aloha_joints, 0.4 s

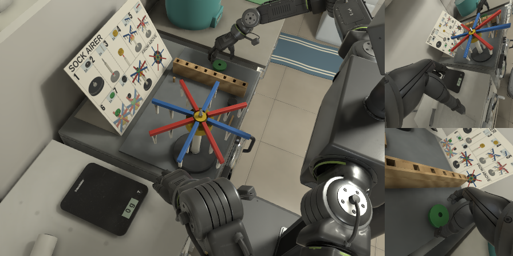R joints 88 76 -119 89 123 -29 -51, 491 -400 53, 0 0 -100, 77 64 0, 72, tips 13 -3 104, 20 82 105, 5 82 105, -9 34 56, -18 32 50. L joints 99 96 -67 134 108 -81 7, 337 304 344, -6 5 -100, -82 57 8, 81, tips 13 10 103, 18 -89 104, 3 -90 105, -11 -90 102, -24 -88 86. Torso joints 784. Base. Camera 264 512 939, 18 -52 -83, -91 -42 7
[1.734, 1.681, -1.175, 2.341, 1.892, -1.416, 0.117, 1.00, 0.013, 0.010, 0.103, 0.018, -0.089, 0.104, 0.003, -0.090, 0.105, -0.011, -0.090, 0.102, -0.024, -0.088, 0.086, 1.541, 1.319, -2.071, 1.553, 2.140, -0.514, -0.886, 0.90, 0.013, -0.003, 0.104, 0.020, 0.082, 0.105, 0.005, 0.082, 0.105, -0.009, 0.034, 0.056, -0.018, 0.032, 0.050, 0.784, 0.000, 0.000, 0.000]

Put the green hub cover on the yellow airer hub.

[1.733, 1.681, -1.175, 2.341, 1.891, -1.416, 0.117, 1.00, 0.013, 0.010, 0.103, 0.018, -0.089, 0.104, 0.003, -0.090, 0.105, -0.011, -0.090, 0.102, -0.024, -0.088, 0.086, 1.492, 1.294, -2.061, 1.525, 2.177, -0.483, -0.926, 0.90, 0.013, -0.004, 0.104, 0.020, 0.082, 0.105, 0.005, 0.081, 0.105, -0.009, 0.034, 0.055, -0.018, 0.032, 0.050, 0.784, 0.000, 0.000, 0.000]
